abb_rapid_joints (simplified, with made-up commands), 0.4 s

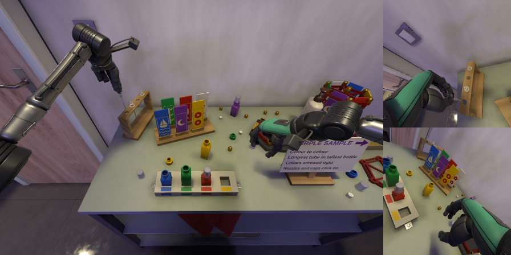R joints 62 82 -69 129 66 -50 22, 425 -227 966, 1 -1 -100, 87 49 0, 38, tips 15 20 125, 24 73 126, 6 74 125, -10 41 66, -21 39 59. L joints 65 34 -40 79 28 -92 49, 644 283 1055, 1 0 -100, -88 -47 -1, 5, tips 15 -37 124, 24 -58 126, 6 -56 125, -10 -42 56, -22 -42 51. Torso joints 303. Base. Head 0 40. Camera 114 0 1362, 72 0 -70, 0 -100 0
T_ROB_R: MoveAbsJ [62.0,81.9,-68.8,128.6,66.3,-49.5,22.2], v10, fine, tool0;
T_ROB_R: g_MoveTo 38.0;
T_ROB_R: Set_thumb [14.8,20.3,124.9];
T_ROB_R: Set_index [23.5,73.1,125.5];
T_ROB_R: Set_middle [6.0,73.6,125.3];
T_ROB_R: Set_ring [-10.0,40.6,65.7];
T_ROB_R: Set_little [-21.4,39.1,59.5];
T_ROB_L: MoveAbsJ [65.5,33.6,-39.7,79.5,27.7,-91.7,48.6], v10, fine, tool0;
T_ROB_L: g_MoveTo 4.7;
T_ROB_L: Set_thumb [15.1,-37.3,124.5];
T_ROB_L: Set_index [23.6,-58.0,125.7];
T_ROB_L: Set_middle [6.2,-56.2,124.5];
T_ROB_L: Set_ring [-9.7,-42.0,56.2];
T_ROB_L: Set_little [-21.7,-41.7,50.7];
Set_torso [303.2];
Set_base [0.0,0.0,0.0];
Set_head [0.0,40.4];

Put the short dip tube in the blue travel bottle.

T_ROB_R: MoveAbsJ [62.0,81.9,-68.8,128.5,66.4,-49.5,22.2], v10, fine, tool0;
T_ROB_R: g_MoveTo 37.9;
T_ROB_R: Set_thumb [14.6,20.5,124.9];
T_ROB_R: Set_middle [6.0,74.3,125.2];
T_ROB_R: Set_ring [-9.8,40.2,65.2];
T_ROB_R: Set_little [-20.7,39.3,59.2];
T_ROB_L: MoveAbsJ [59.5,39.4,-36.5,94.6,36.1,-91.6,40.6], v200, fine, tool0;
T_ROB_L: g_MoveTo 0.0;
T_ROB_L: Set_thumb [16.7,-46.9,121.5];
T_ROB_L: Set_index [22.6,-51.0,122.7];
T_ROB_L: Set_middle [6.0,-53.9,124.3];
T_ROB_L: Set_ring [-10.6,-43.0,55.2];
T_ROB_L: Set_little [-21.4,-41.7,50.6];
